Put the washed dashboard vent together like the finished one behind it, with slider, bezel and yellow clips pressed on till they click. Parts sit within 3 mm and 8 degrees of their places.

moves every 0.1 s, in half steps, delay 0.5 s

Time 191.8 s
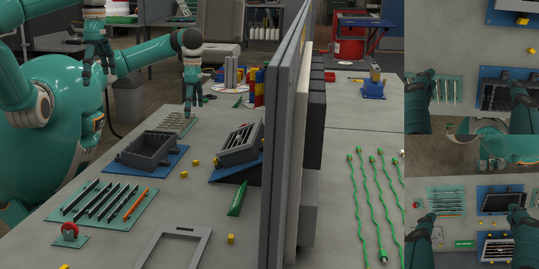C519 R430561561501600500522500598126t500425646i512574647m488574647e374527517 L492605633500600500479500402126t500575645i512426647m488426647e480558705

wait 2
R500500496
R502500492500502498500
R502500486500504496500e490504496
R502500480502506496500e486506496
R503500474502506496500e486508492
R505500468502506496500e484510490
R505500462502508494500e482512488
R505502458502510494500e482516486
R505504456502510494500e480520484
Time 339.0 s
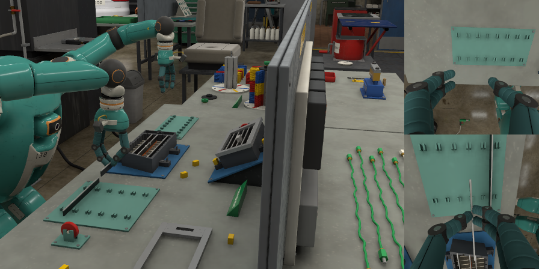C519 R442613546494600502403493524000t500494645i512508646m488508646e385554500 L464602699500600500474500403060t500539645i512462647m488462647e410560746

R517506608
R514510600
R510512568502500500500
R505514530
R502512508
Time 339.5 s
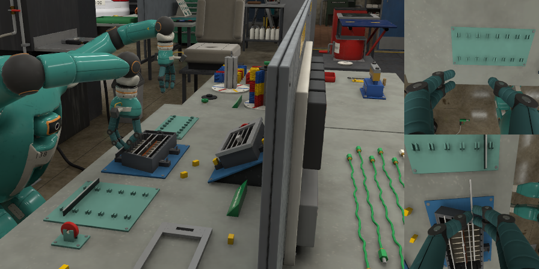C519 R445614574492600503403491524000t500494645i512508646m488508646e403551518 L464602699500600500474500403060t500539645i512462647m488462647e410560745

R500506502
R500502502
hold
hold
hold
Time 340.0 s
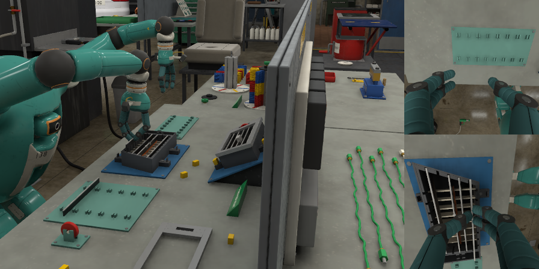C519 R448617593491600503403491524000t500494645i512508646m488508646e411552529 L464602699500600500474500403060t500539645i512462647m488462647e410560745

hold
R500500500500500502500
R498500498
hold
hold
hold
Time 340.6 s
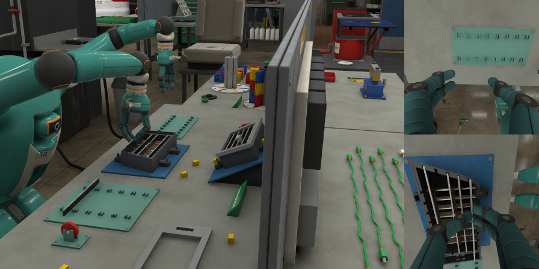C519 R448617593492600504403491524000t500494645i512508646m488508646e411552530 L464602699500600500474500403060t500539645i512462647m488462647e410560746

R502502502502500498500
R504504504506500496500
R502506502504500496500
R500508498
R500506496
R500504496
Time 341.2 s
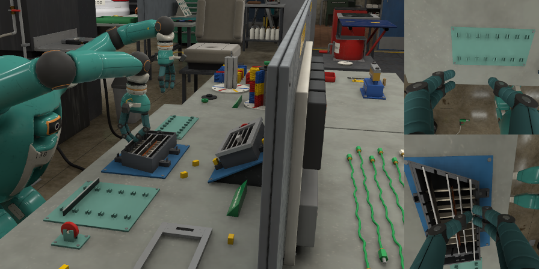C519 R448617593491600504403490524000t500494645i512508646m488508646e411552529 L464602699500600500474500403060t500539645i512462647m488462647e410560746

R500504498498500500500
R500504502494500502500
hold
Rt500523487i500480490m500480490
hold
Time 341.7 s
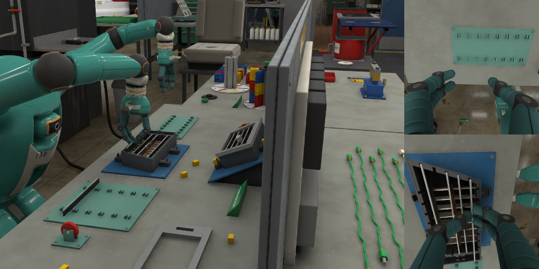C519 R448619593493600506403492524000t500494645i512508646m488508646e411553528 L464602699500600500474500403060t500539645i512462647m488462647e410560746

hold
R500502500t500512494i500490495m500490495
Rt500501500i500500501m500500501
R500502500t500499500i500502500m500502500
Rt500498500i500503500m500503500
R500498500t500497499i500503499m500503499
